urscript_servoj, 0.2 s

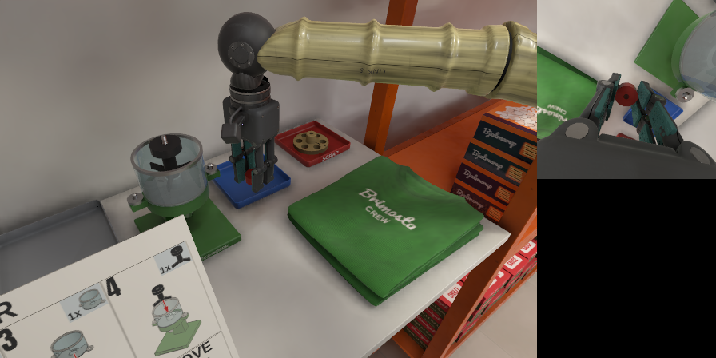R joints 123 29 72 87 119 91 -62, 785 -76 165, 0 1 -100, 91 42 0, 30. Torso joints 397. Base. Camera 314 109 558, 71 -32 -63, -43 -90 -2
servoj([2.1445, 0.5058, 1.2547, 1.5113, 2.0716, 1.5797, -1.0797])
rq_move(186)
set_torso([0.397])
set_base([0.000, 0.000, 0.0000])

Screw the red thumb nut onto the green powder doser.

servoj([2.1504, 0.4786, 1.2872, 1.4581, 2.0763, 1.6321, -1.2437])
rq_move(210)
set_base([0.000, 0.000, -0.0001])
